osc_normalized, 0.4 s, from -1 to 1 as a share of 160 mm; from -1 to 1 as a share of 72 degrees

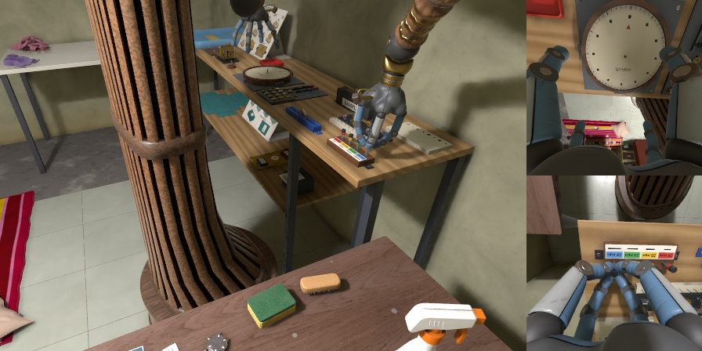R 392 -410 967, -11 7 -99, 79 61 -4, 10, tips 0 -14 179, 15 0 179, 0 15 179, -15 0 178. L 550 460 1072, 0 0 -100, 64 -77 0, 195, tips 0 110 179, 110 0 179, 0 -110 179, -110 0 179. Base. Camera -395 -981 1447, 47 69 -55, 82 -57 0

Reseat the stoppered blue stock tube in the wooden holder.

[-0.011, 0.002, -0.050, -0.010, -0.049, 0.000, 1.00, 0.000, 0.000, 0.000, 0.000, 0.000, 0.000, 0.000, 0.000, 0.000, 0.000, 0.000, 0.000, 0.003, 0.000, -0.001, 0.000, 0.000, 0.000, -1.00, 0.000, 0.000, 0.000, 0.000, 0.000, 0.000, 0.000, 0.000, 0.000, 0.000, 0.000, 0.000, 0.000, 0.000, 0.000]
